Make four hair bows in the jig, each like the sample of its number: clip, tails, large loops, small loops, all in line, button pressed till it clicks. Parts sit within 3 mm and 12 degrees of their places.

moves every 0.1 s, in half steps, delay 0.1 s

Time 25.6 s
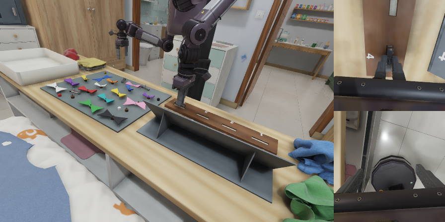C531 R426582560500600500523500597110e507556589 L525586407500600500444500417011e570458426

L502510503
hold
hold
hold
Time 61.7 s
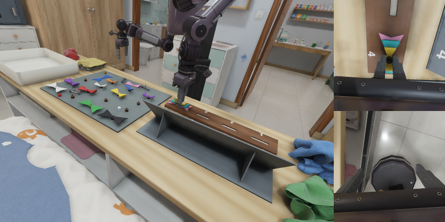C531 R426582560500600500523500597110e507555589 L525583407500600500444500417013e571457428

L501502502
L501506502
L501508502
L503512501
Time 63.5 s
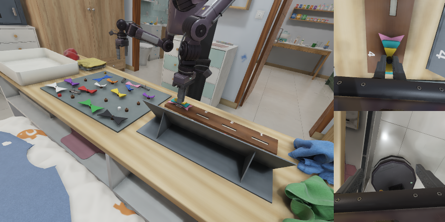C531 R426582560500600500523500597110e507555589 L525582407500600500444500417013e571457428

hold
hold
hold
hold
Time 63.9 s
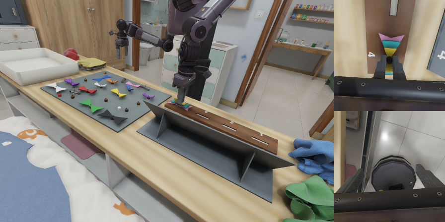C531 R426582560500600500523500597110e507555589 L525583408500600500444500417013e570457427

hold
L501496502
L501484502
L499472506
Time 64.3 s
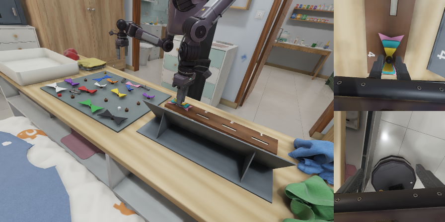C531 R426582560500600500523500597110e507555589 L525583408500600500444500417025e571457427

L482470523500502500500
L460472542e496500498
L442482558500504500500e489514483
L433494566500506500500
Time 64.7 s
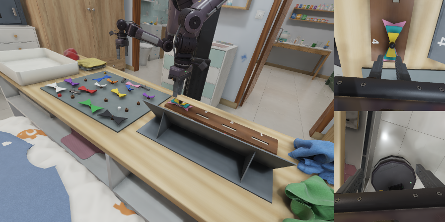C531 R426582560500600500523500597110e507556589 L519577414500600500443500418025e571455429

L430500568500506500500
L430500568500504500500
L430498568500504500500
L430498568500504500500
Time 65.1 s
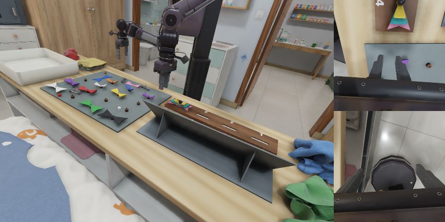C531 R426582560500600500523500597110e507556589 L503577428500600500440500420025e563461419

L430500568500506500500
L433500566
L442498561500504500500
L455498552
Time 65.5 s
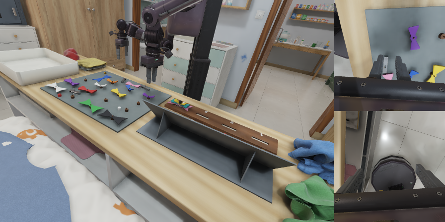C531 R426582560500600500523500597110e507556589 L488577443500600500437500422025e544471408

L473498539
L485498524
L493500512
hold
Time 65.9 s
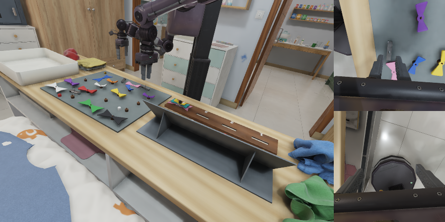C531 R426582560500600500523500597110e507556589 L482577450500600500436500423025e531477404

L503498501
hold
hold
hold
L501510502
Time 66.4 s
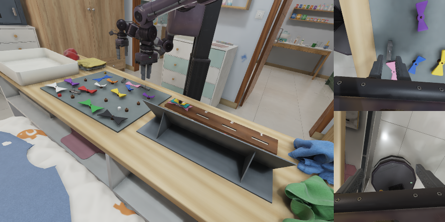C531 R426582560500600500523500597110e507556589 L482577450500600500436500423025e531478404

L503522501
L503536501500502500500
L503546501
L503540501
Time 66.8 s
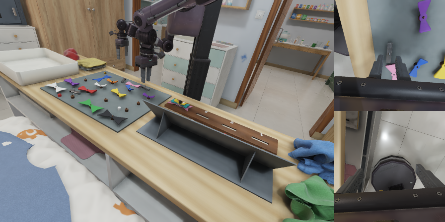C531 R426582560500600500523500597110e507556589 L482581449500600500436500423025e529479404

L504528502
L504518502
L501512502
L501506502
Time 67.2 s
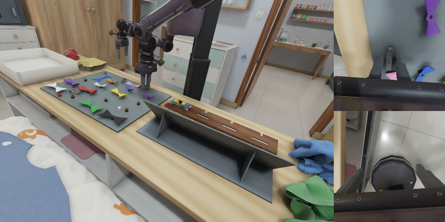C531 R426582560500600500523500597110e507556589 L482588449501600500436500423025e526481404

hold
hold
L501498502500500500482
hold
hold
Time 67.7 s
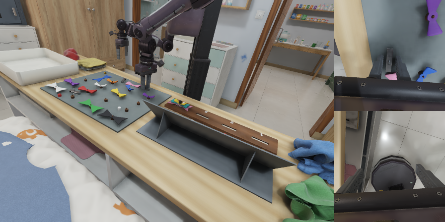C531 R426582560500600500523500597110e507556589 L482590449500600500436500423025e525481404

hold
hold
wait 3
L503484501
L503466501
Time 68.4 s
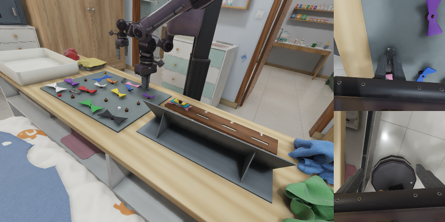C531 R426582560500600500523500597110e507556589 L482590449500600500436500423011e525481404

L507442496
L516426485e562474508
L544448460500498500500e594464521
L569480437500496500500
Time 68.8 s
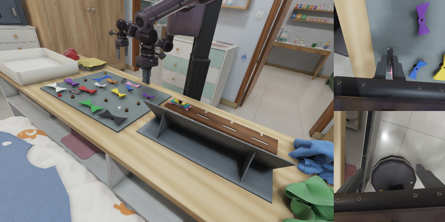C531 R426582560500600500523500597110e507556589 L483578448500600500436500423011e534476405

L584496427
L587498428500496500500
L586498431
L588498430498496501500e573456567
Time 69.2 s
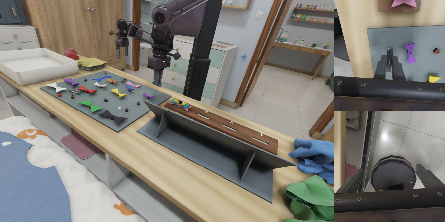C531 R426582560500600500523500597110e507556589 L500576433500600500438500422011e558464416

L588500430e562464565
L588500430500498500500e543470553
L588498430500496500500e519462540
L586498431e491446523
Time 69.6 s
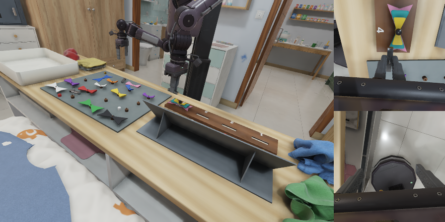C531 R426582560500600500523500597110e507556589 L519576417500600500440500420011e571455429

L586500431499496498500e467444504
L585500429e451448491
L577500434498498501500e444460483
L567500445e446472478
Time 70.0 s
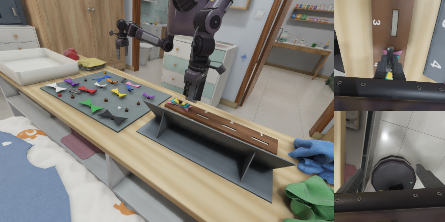C531 R426582560500600500523500597110e507556589 L536576403501600500442500419011e566443431

L547500463e457486477
L529498479e477496486
L513498491
hold
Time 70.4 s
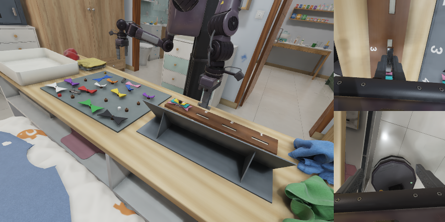C531 R426582560500600500523500597110e507556589 L548576392500600500442500418011e557439427

hold
hold
L501512502
L502524503500498500500
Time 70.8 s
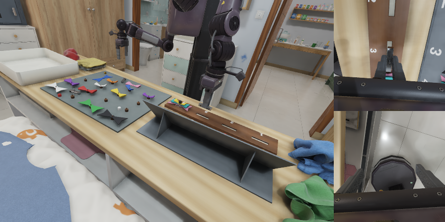C531 R426582560500600500523500597110e507556589 L549577391500600499442500418011e557439427

L501534502500496500500
L501538502
L501532502500498500500
L502520503
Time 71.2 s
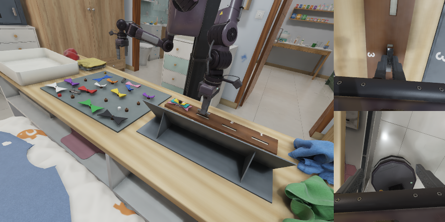C531 R426582560500600500523500597110e507556589 L549584392500600500444500417011e557445423

L502512503
L502508503
hold
hold
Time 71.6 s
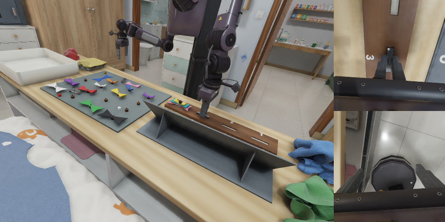C531 R426582560500600500523500597110e507556589 L549587392500600500444500417011e556448421

hold
L503498501500500500514
hold
hold
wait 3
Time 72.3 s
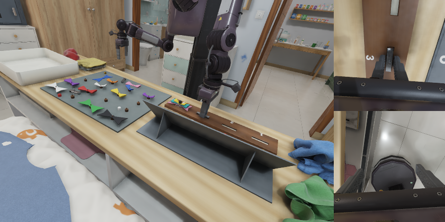C531 R426582560500600500523500597110e507556589 L549587392500600500444500417018e556448421

L501490502
L501474502
L489458505
L468446513
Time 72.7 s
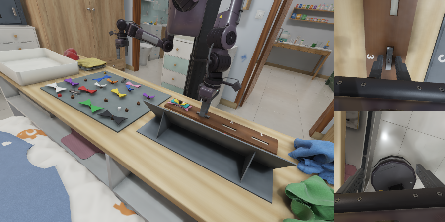C531 R426582560500600500523500597110e507556589 L549585391500600500444500417025e556446423

L441454519500498500500
L416476525500496500500
L401494527500496500500
L397500528500496500500e488520477
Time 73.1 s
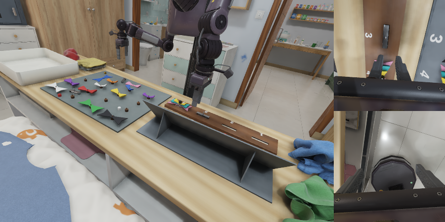C531 R426582560500600500523500597110e507556589 L536576395500600500445500416025e555440426

L395500529501496502500
L394500527501496502500
L396500526500496500500
L395498524500496500500
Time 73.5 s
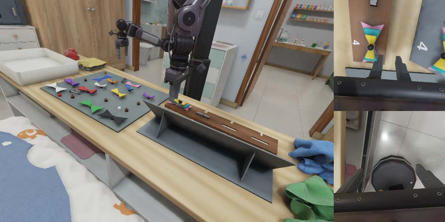C531 R426582560500600500523500597110e507555589 L513576401500600500448500415025e551444420

L396498512500496500500
L398498489500496500500
L404500464500496500500
L414500443
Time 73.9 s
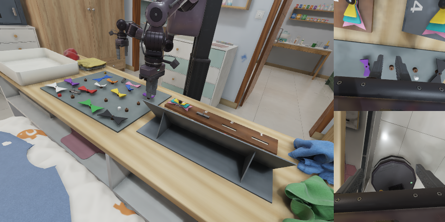C531 R426582560500600500523500597110e507555589 L490576402500600500451500413025e542454412

L423498431498496501500
L424496425498496501500
L429498429
L437498438500498500500
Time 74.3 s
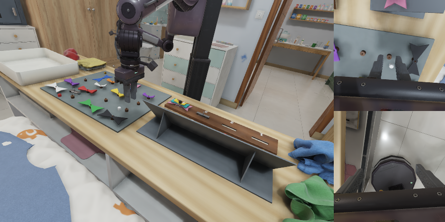C531 R426582560500600500523500597110e507555589 L471576387500600500453500412025e531466406

L451498453
L469498470
L486498485498500501500
hold
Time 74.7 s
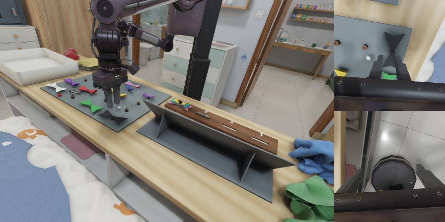C531 R426582560500600500523500597110e507555589 L460577376501600501454501411025e522478404

hold
hold
L501498502
L501502502
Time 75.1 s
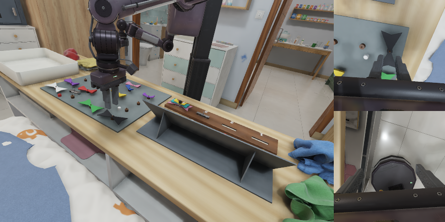C531 R426582560500600500523500597110e507555589 L459577376500600500454500411025e522479404

L501512502
L503526501
L503540501
L503542501
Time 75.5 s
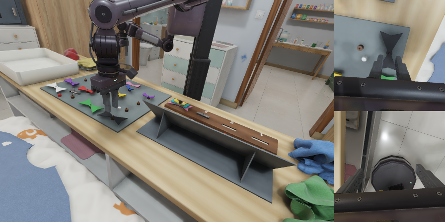C531 R426582560500600500523500597110e507555589 L459581375500600500454500411025e521480404

L502534503
L501522502
L502514503
L503506501
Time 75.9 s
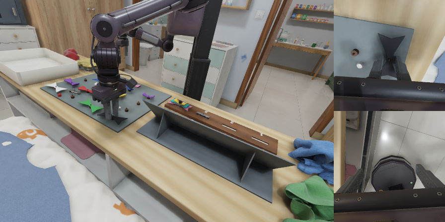C531 R426582560500600500523500597110e507555589 L459588375500600500454500411025e519484404

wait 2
L502498503500500500492
hold
L502498503498500501491
hold
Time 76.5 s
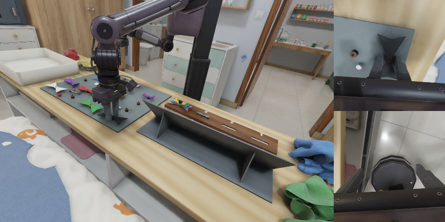C531 R426582560500600500523500597110e507555589 L459589375500600500454500411025e518485404

L503498501500500500492
hold
hold
hold
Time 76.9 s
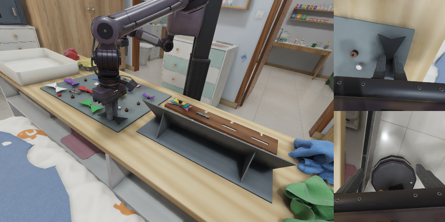C531 R426582560500600500523500597110e507555589 L459589375500600500454500411014e519485404

L503482501500500500494
L504466502
L512444511
L523432525500502500500
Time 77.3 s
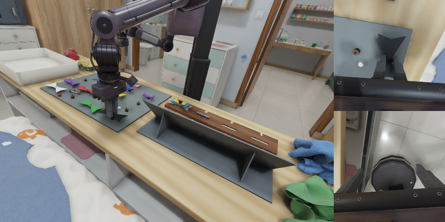C531 R426582560500600500523500597110e507555589 L460585375500600500454500411014e520483404

L547450548e546434506
L570482569500504500500e555432512
L581496579e554432518
L582498581503504501500e552440522
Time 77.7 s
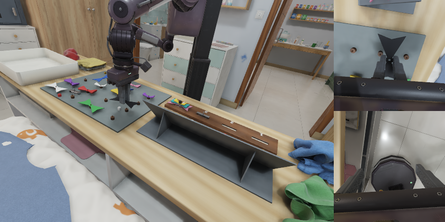C531 R426582560500600500523500597110e507556589 L471576387500600499452499412014e530469405

L585500578
L589500569500504500500
L597498545500504500500
L607498519500504500500
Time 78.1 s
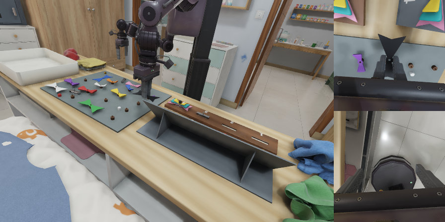C531 R426582560500600500523500597110e507556589 L490577402500600499450500414014e541455411

L611498496500504500500
L611498481500504500500
L612498474500504500500e530470533
L612500474500504500500e527478528
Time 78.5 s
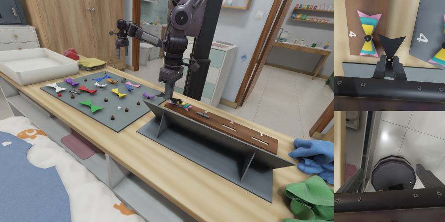C531 R426582560500600500523500597110e507556589 L514577401500600500447500415014e549444420

L610504475500504500500e520484520
L607508475500504500500e513494513
L596514477e510504505
L581516479e509510499
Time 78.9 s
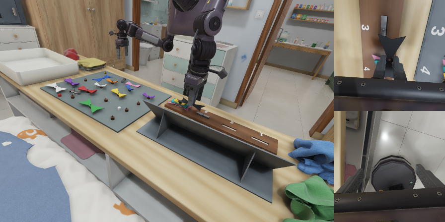C531 R426582560500600500523500597110e507555589 L537578395500600500445500417014e554440425

L560510486
L538504492
L518500498
hold
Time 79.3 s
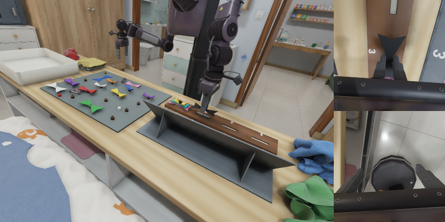C531 R426582560500600500523500597110e507556589 L549580392500600500445500417014e556442425

L501498502
hold
hold
L501506502500502500500
L501512502
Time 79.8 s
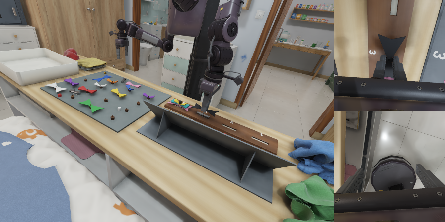C531 R426582560500600500523500597110e507556589 L549581392500600500445500417014e556442425

L499514503
L501512502
L501510502
L501510502
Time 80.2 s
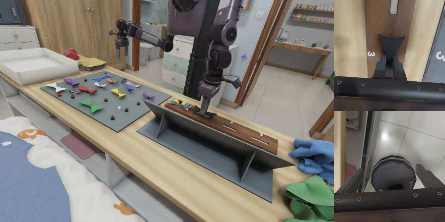C531 R426582560500600500523500597110e507556589 L549584392500600500444500417014e555444423

L501512502
L504510502
hold
L501500502
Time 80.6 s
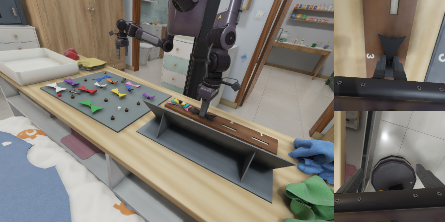C531 R426582560500600500523500597110e507556589 L549586392500600500444500417014e555446421

hold
hold
L501498502500500500511
hold
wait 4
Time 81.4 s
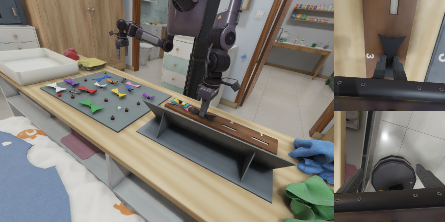C531 R426582560500600500523500597110e507556589 L548586392500600500444500417021e555446421

L501496502
L501482502
L499468503
L480456510500498500500
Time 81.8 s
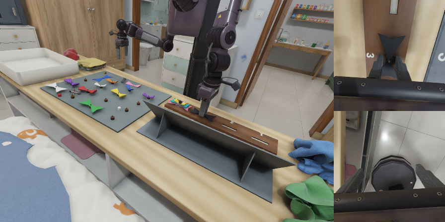C531 R426582560500600500523500597110e507556589 L548586392500600500444500417025e555445422

L454452517
L425468524500496500500
L407490529500494500500
L399500531500494500500
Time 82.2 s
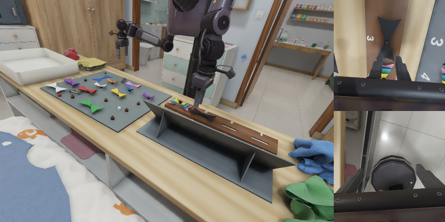C531 R426582560500600500523500597110e507556589 L539576395500600500446500416025e554439426

L399500531501494502500e490522478
L399500531501494502500
L401498530500494500500
L401498530500492500500
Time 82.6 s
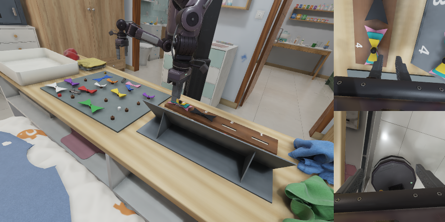C531 R426582560500600500523500597110e507556589 L516576401500600500450500414025e551443421

L397498528500492500500
L397500528498494501500
L398500527498494501500
L398498527500494500500
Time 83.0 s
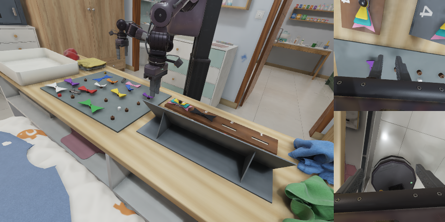C531 R426582560500600500523500597110e507556589 L496576406500600500454500411025e543452413

L398498527500494500500
L398498527500494500500
L397498525500494500500
L397498525500494500500
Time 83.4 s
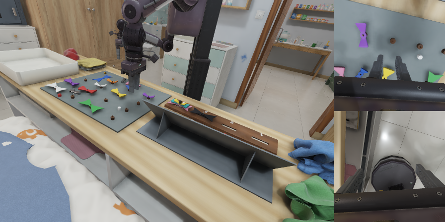C531 R426582560500600500523500597110e507556589 L470576412500600500459500409025e532466406

L399500524500494500500
L399500524498494501500
L399498524498494501500
L410498522500494500500e416562520
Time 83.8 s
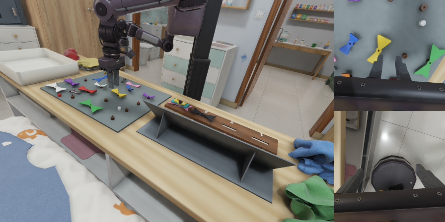C531 R426582560500600500523500597110e507556589 L447577417500600500463500407025e516486404

L417498519500496500500e417526522
L421496517498496501500e418504524
L425496517e425500527
L436498515e436498526
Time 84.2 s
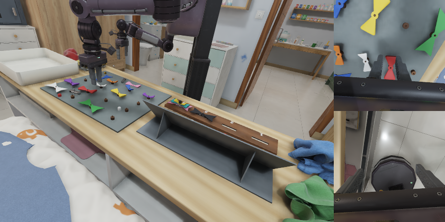C531 R426582560500600500523500597110e507556589 L428577421501600500467501406025e498494409

L456498509
L477496505
L493498504
hold
